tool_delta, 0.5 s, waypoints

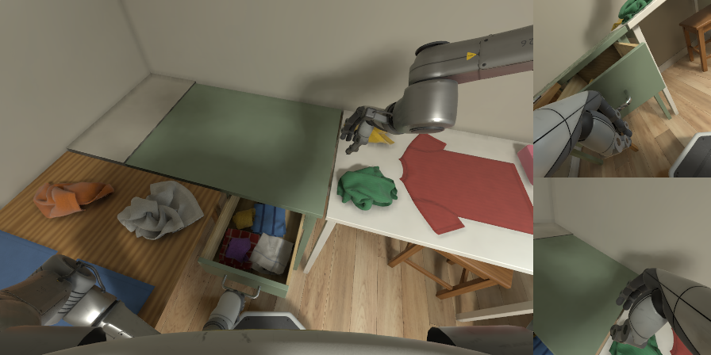R 220 441 445, -26 97 2, 8 0 100, 34, tips 14 25 134, 25 76 135, 7 76 135, -11 76 132. L -92 841 100, 2 100 7, -29 7 -96, 0, tips 17 -43 134, 25 -55 136, 6 -50 133, -11 -55 131. Base. Head 0 53. Camera 1505, 0 80 60, 100 0 0

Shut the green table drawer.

R500500500500500500501t500500500i500501500m500500501r500499500 L499451505504500500501t501498499i500501500m500495502r500499500 B500500500 E500500
